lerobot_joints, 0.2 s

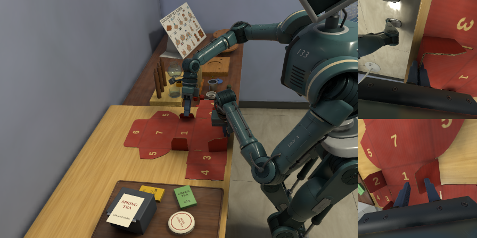R joints 73 47 -89 89 91 -58 44, 522 -181 63, 14 38 -91, -8 -92 -39, 36. L joints 37 13 -57 108 49 -100 154, 354 -29 54, -3 -27 -96, 99 -11 0, 3. Torso joints 405. Base. Camera 404 1023 878, 11 -81 -57, -99 -6 -10
{"right_j1.pos": 73.0, "right_j2.pos": 47.4, "right_j3.pos": -88.6, "right_j4.pos": 89.0, "right_j5.pos": 91.2, "right_j6.pos": -58.0, "right_j7.pos": 43.9, "right_grip.pos": 33, "left_j1.pos": 37.3, "left_j2.pos": 12.7, "left_j3.pos": -56.8, "left_j4.pos": 107.8, "left_j5.pos": 48.8, "left_j6.pos": -100.4, "left_j7.pos": 154.1, "left_grip.pos": 2, "t1.pos": 405.1, "forward.pos": 0.0, "left.pos": 0.0, "turn_left.pos": 0.0}

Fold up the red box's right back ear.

{"right_j1.pos": 73.3, "right_j2.pos": 42.8, "right_j3.pos": -92.3, "right_j4.pos": 86.2, "right_j5.pos": 88.5, "right_j6.pos": -56.5, "right_j7.pos": 47.0, "right_grip.pos": 33, "left_j1.pos": 36.9, "left_j2.pos": 12.9, "left_j3.pos": -57.5, "left_j4.pos": 106.5, "left_j5.pos": 48.2, "left_j6.pos": -99.3, "left_j7.pos": 152.8, "left_grip.pos": 3, "t1.pos": 404.9, "forward.pos": 0.0, "left.pos": -0.1, "turn_left.pos": 0.0}
